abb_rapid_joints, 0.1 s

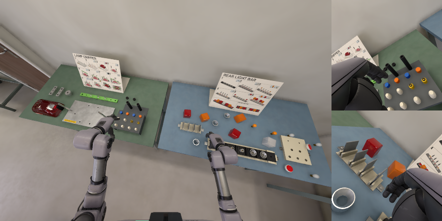R joints -25 9 114 5 -52 5, 342 -308 77, 0 0 -100, 100 0 0, 56, tips 14 11 124, 24 82 126, 5 82 126, -11 40 66, -27 38 59. L joints -11 14 132 10 -83 10, 400 310 232, 0 0 -100, -100 0 0, 96, tips 15 12 123, 26 -105 124, 5 -106 125, -16 -106 122, -40 -102 103. Torso joints 652. Base. Head 0 66. Camera 220 0 892, 41 0 -91, 0 -100 0
T_ROB_R: MoveAbsJ [-24.7,9.0,114.3,5.5,-52.5,4.5], vmax, fine, tool0;
T_ROB_R: g_MoveTo 56.2;
T_ROB_R: Set_thumb [14.5,10.8,124.5];
T_ROB_R: Set_index [23.7,82.0,125.6];
T_ROB_R: Set_middle [5.0,81.9,125.8];
T_ROB_R: Set_ring [-11.3,39.7,65.8];
T_ROB_R: Set_little [-27.1,37.8,59.1];
T_ROB_L: MoveAbsJ [-10.6,14.4,131.9,9.8,-83.4,9.7], vmax, fine, tool0;
T_ROB_L: g_MoveTo 96.0;
T_ROB_L: Set_thumb [15.0,12.0,123.1];
T_ROB_L: Set_index [25.9,-105.5,124.4];
T_ROB_L: Set_middle [5.0,-106.2,125.3];
T_ROB_L: Set_ring [-16.1,-106.3,121.7];
T_ROB_L: Set_little [-39.7,-102.0,103.2];
Set_torso [652.1];
Set_base [0.0,0.0,0.0];
Set_head [0.1,65.8];

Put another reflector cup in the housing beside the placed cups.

T_ROB_R: MoveAbsJ [-24.7,9.5,114.3,5.7,-52.3,4.8], vmax, fine, tool0;
T_ROB_R: g_MoveTo 56.3;
T_ROB_R: Set_thumb [14.6,10.8,124.5];
T_ROB_R: Set_index [24.0,81.8,125.6];
T_ROB_R: Set_middle [5.0,82.0,125.7];
T_ROB_R: Set_ring [-11.5,39.7,65.3];
T_ROB_R: Set_little [-27.2,37.9,58.9];
T_ROB_L: MoveAbsJ [-10.3,13.7,131.8,9.4,-83.7,9.2], vmax, fine, tool0;
T_ROB_L: Set_thumb [15.0,11.9,123.1];
T_ROB_L: Set_index [25.9,-105.4,124.4];
Set_base [-6.5,39.0,1.9];
